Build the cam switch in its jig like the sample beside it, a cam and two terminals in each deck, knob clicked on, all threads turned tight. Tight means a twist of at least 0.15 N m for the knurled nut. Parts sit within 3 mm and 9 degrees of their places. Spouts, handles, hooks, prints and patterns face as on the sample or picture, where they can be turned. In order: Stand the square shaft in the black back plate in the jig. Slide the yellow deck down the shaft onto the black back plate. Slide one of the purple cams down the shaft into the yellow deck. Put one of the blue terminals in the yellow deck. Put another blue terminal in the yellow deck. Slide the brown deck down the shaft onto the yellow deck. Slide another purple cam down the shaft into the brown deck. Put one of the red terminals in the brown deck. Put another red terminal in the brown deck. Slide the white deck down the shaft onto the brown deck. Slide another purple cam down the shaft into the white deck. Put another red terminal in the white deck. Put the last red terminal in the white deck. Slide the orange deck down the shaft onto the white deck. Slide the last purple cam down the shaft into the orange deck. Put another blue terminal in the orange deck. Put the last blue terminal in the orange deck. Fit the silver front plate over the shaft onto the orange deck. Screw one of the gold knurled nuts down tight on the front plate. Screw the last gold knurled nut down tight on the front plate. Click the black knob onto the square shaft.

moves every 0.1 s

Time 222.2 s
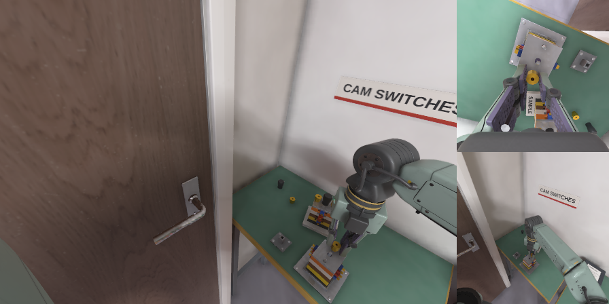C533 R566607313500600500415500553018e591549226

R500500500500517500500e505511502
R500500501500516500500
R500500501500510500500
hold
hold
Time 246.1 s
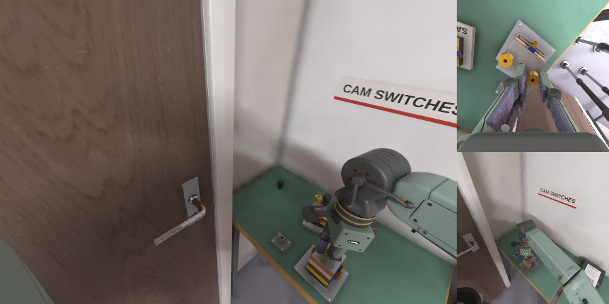C533 R557608305500600500476500403018e591550222

R500499500500558500500e500500500
R500500500500557500500e501501499
R500500500500558500500e500500500
R500500501500559500500e499498500
R500499501500557500500e501501501
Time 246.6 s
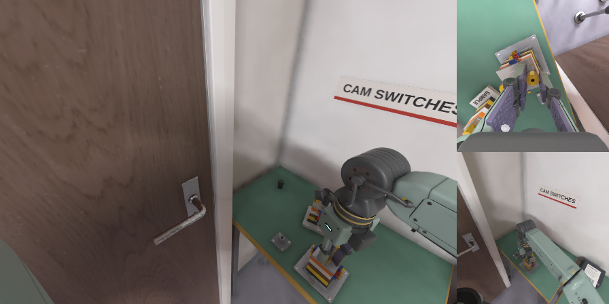C533 R557607305500600500404500473018e591550222

R500500501500557500500e500499500
R500500500500558500500e500500500
R500500500500558500500e501502500
R500500500500557500500e499499501
R500500501500558500500e500500500
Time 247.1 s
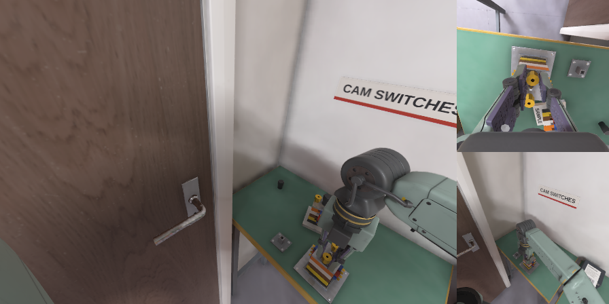C533 R557608305500600500435500576018e591550222

R500500500500558500500e500500499
R501500500500558500500e501502500
R501500500500558500500e501503500
R500500500500559500500e499498499
R500500500500559500500
